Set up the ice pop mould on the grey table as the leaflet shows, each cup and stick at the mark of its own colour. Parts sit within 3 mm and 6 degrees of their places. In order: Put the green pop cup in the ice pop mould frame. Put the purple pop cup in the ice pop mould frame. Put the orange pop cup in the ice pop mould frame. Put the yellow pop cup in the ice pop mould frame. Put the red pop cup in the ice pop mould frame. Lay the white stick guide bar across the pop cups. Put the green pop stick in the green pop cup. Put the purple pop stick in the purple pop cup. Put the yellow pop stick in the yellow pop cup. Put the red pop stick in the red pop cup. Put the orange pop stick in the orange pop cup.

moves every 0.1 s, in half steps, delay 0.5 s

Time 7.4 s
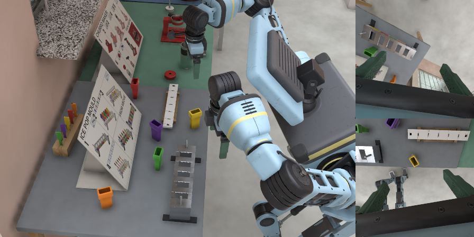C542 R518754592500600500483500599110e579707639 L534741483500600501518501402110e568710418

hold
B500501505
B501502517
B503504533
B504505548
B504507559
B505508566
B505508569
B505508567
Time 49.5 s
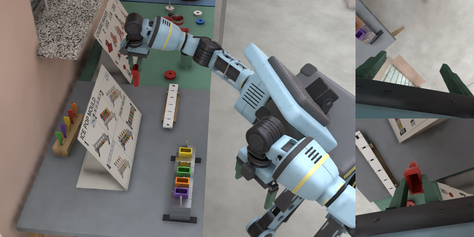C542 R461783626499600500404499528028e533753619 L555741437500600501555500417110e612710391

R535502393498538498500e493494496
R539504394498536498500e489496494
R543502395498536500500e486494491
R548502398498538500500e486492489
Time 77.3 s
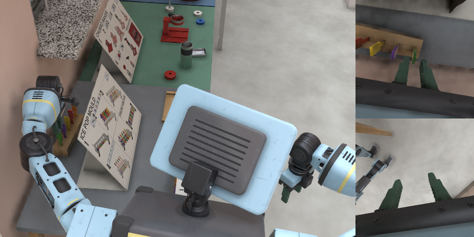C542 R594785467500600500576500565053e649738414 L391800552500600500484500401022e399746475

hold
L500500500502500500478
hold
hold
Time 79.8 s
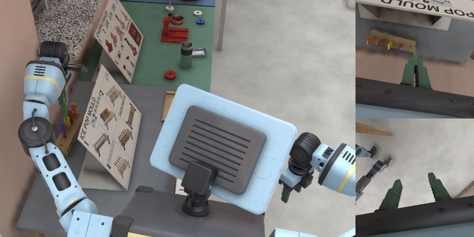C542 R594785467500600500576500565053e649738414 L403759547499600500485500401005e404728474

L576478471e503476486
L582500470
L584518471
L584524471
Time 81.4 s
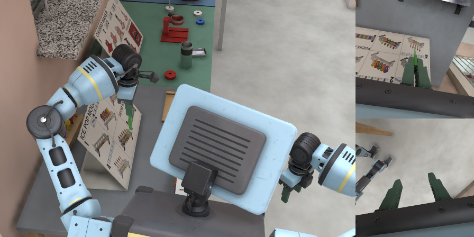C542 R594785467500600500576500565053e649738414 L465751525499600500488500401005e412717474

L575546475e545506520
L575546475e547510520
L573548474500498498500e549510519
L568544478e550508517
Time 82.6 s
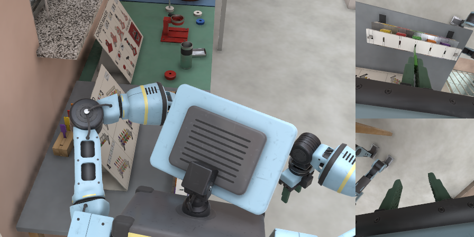C542 R594785467500600500576500565053e649738414 L510778510500600500491500400005e438720485

L498500500500498502500
L494504499
L494508499500498502500
L496510499
L500512500
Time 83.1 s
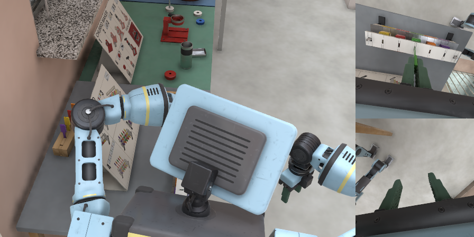C542 R594785467500600500576500565053e649738414 L511779510500600500491500400005e438721485

L500510500
L500508500
hold
L500502500
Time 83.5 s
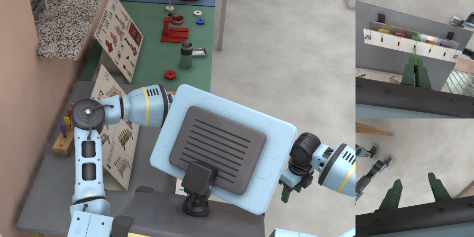C542 R594785467500600500576500565053e649738414 L510781509499600500492500400005e438721485

hold
hold
L500514500
L500530500
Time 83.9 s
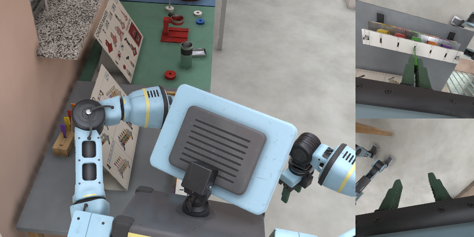C542 R594785467500600500576500565053e649738414 L510782510499600500492500400005e438722485

L500542500
L500546500
L500548500
L500544500
L500532500
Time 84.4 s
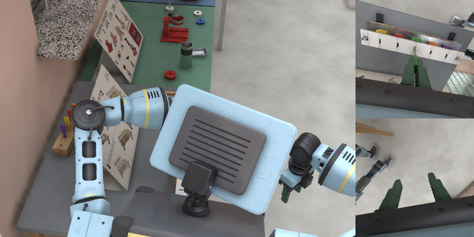C542 R594785467500600500576500565053e649738414 L510784510499600500492500400005e438723486

L500520500
L500510498
hold
hold
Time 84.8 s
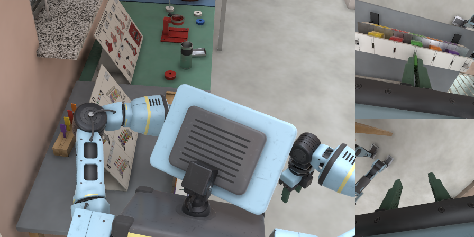C542 R594785467500600500576500565053e649738414 L510795510498600500492500400005e438727487

L500500500500500502513
hold
L500500500500500500500
hold
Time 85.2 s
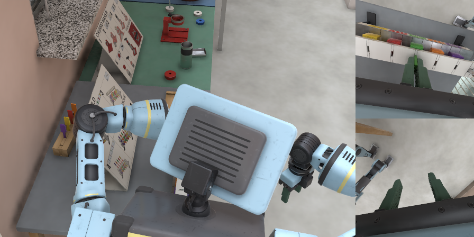C542 R594785467500600500576500565053e649738414 L510799510499600500492500400005e438730488

hold
hold
L500480500
L500454500e500476492
L500422500e499462485
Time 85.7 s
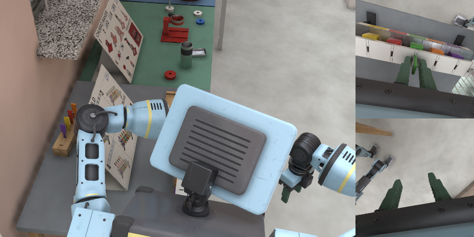C542 R594785467500600500576500565053e649738414 L510799510498600500492500400018e439730488

L500400500e500454482
L500390500e503450478
L500388502
L493392505500496500500
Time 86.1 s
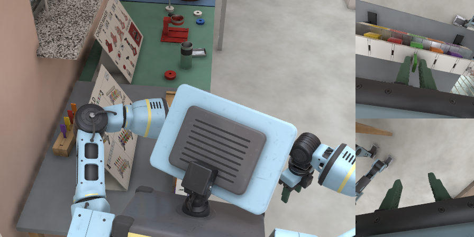C542 R594785467500600500576500565053e649738414 L510796510498600500492500400018e438729488

L482394508502492500500
L461406518502486500500
L439422528504478499525
L418446538504470499500e452482478
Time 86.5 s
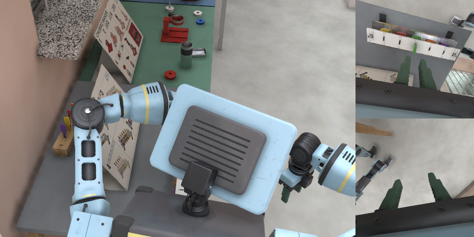C542 R594785467500600500576500565053e649738414 L510774510498600500492500400018e438720484

L405470545506466499500e443490478
L400488546507464497500
L400496548507464497500
L400500548507464497500
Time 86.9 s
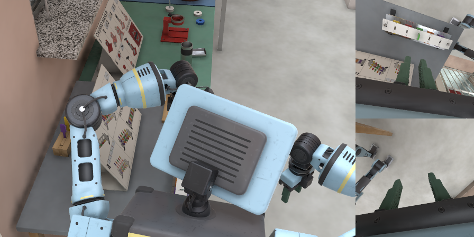C542 R594785467500600500576500565053e649738414 L504752512499600501500501400018e437712480

L398500546507462497500
L398500546505464495500e451512481
L398500548505464495500
L398500548507464495500
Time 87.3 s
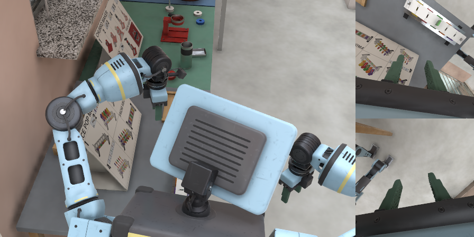C542 R594785467500600500576500565053e649738414 L484746522500600505526505403043e425710475

L400500546507464495500
L400500546505464495500
L400500546505464495500
L398498548508462493500e488506498
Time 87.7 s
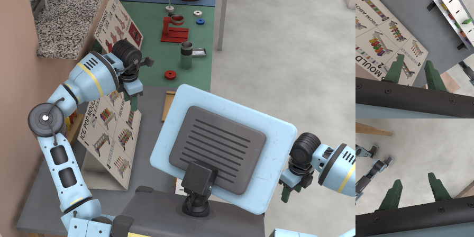C542 R594785467500600500576500565053e649738414 L461746532501600510551508414043e413713472

L398498548508464493500e494504499
L398498546506464493500
L402500547506464493500
L411508543506468493500
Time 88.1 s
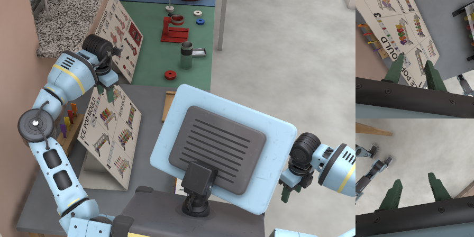C542 R594785467500600500576500565053e649738414 L439746542502599514573508432043e406717470

L420512538505472495500
L427526536505474495500
L431552535503476495500
L442578531503480496500
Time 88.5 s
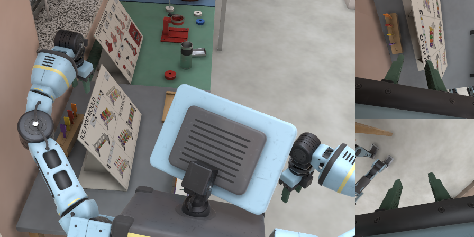C542 R594785467500600500576500565053e649738414 L417746552503598518589505455043e405719470

L463596521502486498500
L481606510502492498500
L493610503
L500608500
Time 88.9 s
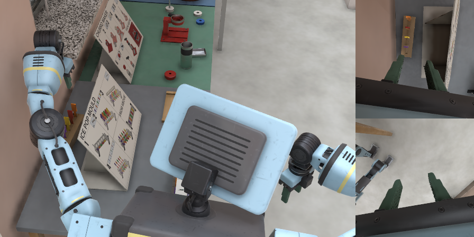C542 R594785467500600500576500565053e649738414 L401749559504597522596502473043e410723476

L502604500
L500590500e481530494
L500562500
L500534500
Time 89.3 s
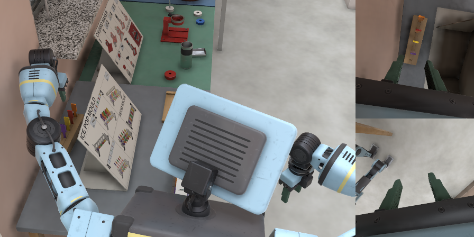C542 R594785467500600500576500565053e649738414 L392772564504597524599500485043e406733477

hold
L502504500
hold
L500500500
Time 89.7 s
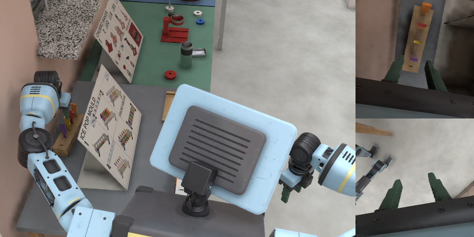C542 R594785467500600500576500565053e649738414 L392793564503597524599500485043e399741474

L500506498500502500494
L500520498
L500534498
L498540498
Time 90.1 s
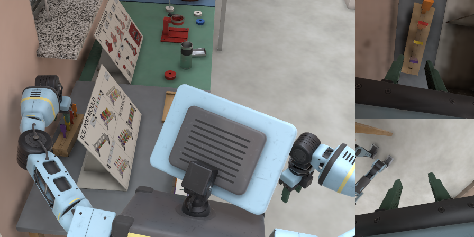C542 R594785467500600500576500565053e649738414 L392796564503597524599500485043e398743474

L498540498
L500534498
L502522500
L500510500
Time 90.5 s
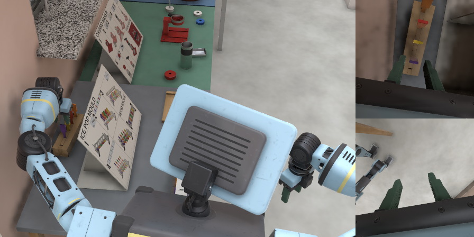C542 R594785467500600500576500565053e649738414 L392798563504597524599500484037e397744474

L500502500
hold
L500500500500500500475
hold
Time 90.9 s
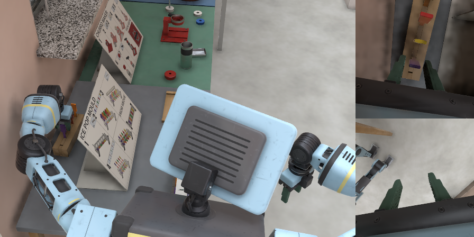C542 R594785467500600500576500565053e649738414 L392807563504597524599500484037e396747473

hold
hold
hold
hold
hold
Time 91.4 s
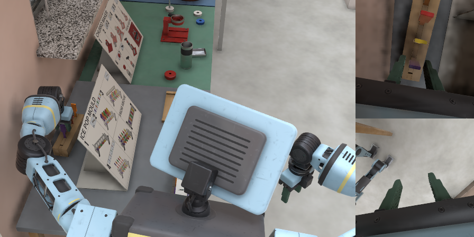C542 R594785467500600500576500565053e649738414 L392807563504597524599500484036e396747473

hold
L500480500
L500460500
L500444500
L502440500
L505444495
L509450488500498500500
